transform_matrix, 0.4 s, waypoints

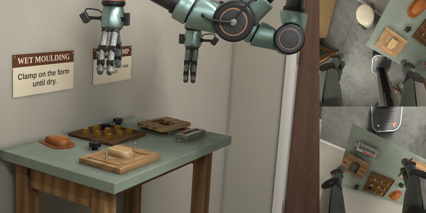R 396 -212 222, 0 0 -100, 0 100 0, 126, tips 0 -75 146, 12 74 147, -12 74 147. L 570 214 295, 0 0 -100, 0 -100 0, 126, tips 0 75 145, 12 -74 147, -12 -74 147. Base. Camera 279 1528 469, 12 -97 -20, -99 -13 5
right matrix: -1.000 0.000 -0.002 0.396 0.000 1.000 0.001 -0.212 0.002 0.001 -1.000 0.222; gripper: 0.126; thumb: 0.000 -0.075 0.146; index: 0.012 0.074 0.147; middle: -0.012 0.074 0.147
left matrix: 1.000 0.000 -0.002 0.570 0.000 -1.000 0.001 0.214 -0.002 -0.001 -1.000 0.295; gripper: 0.126; thumb: 0.000 0.075 0.145; index: 0.012 -0.074 0.147; middle: -0.012 -0.074 0.147
base: 0.000 0.000 0.000

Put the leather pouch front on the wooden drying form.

right matrix: -1.000 0.000 -0.001 0.396 0.000 1.000 0.000 -0.212 0.001 0.000 -1.000 0.222
left matrix: 1.000 0.000 -0.001 0.569 0.000 -1.000 0.000 0.215 -0.001 0.000 -1.000 0.295
base: 0.038 0.007 0.215
